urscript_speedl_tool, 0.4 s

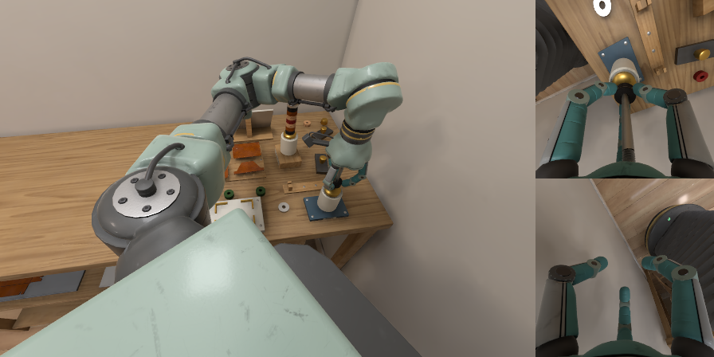R 381 429 -400, 0 100 0, -62 0 79, 56, tips 0 -36 147, 31 18 147, -31 18 147. L 177 406 326, 2 100 3, -22 -2 97, 26, tips 0 22 146, 18 -10 147, -18 -10 146. Base. Head 52 51. Camera 544, 0 77 63, 100 0 0

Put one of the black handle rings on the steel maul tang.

speedl(in_tool([0.000, 0.000, 0.000, 0.00, 0.00, 0.00]), a=5) # right
rq_move(155) # right
set_thumb([0.000, 0.000, 0.000]) # right
set_index([0.000, 0.000, 0.000]) # right
set_middle([0.000, 0.000, 0.000]) # right
speedl(in_tool([0.000, 0.000, 0.002, 0.00, 0.00, 0.00]), a=5) # left
rq_move(234) # left
set_thumb([0.000, 0.023, 0.008]) # left
set_index([0.028, -0.021, 0.016]) # left
set_middle([-0.030, -0.015, 0.015]) # left
set_base([0.000, 0.000, 0.000])
set_head([0.00, 0.00])
